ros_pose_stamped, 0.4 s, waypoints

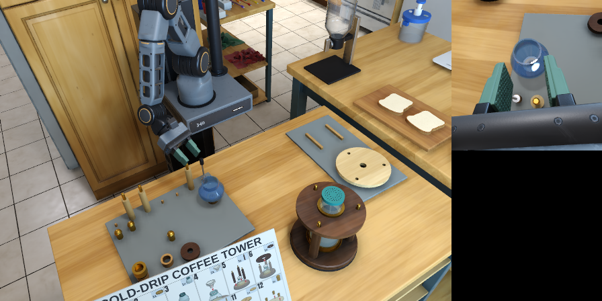R 409 -192 1041, 82 26 -51, 31 -95 1, 41. Base. Camera 1201 -455 1837, -65 32 -69, 50 86 -7
pose: {position: {x: 0.4094, y: -0.1917, z: 1.0411}, orientation: {x: -0.859, y: -0.139, z: -0.487, w: 0.075}}
gripper: {position: 0.0405}
base: {forward: 0.0000, left: 0.0000, turn_left: 0.000}

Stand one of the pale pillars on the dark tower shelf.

pose: {position: {x: 0.3908, y: -0.2041, z: 1.0361}, orientation: {x: -0.859, y: -0.139, z: -0.488, w: 0.077}}
base: {forward: 0.0002, left: 0.0000, turn_left: -0.001}
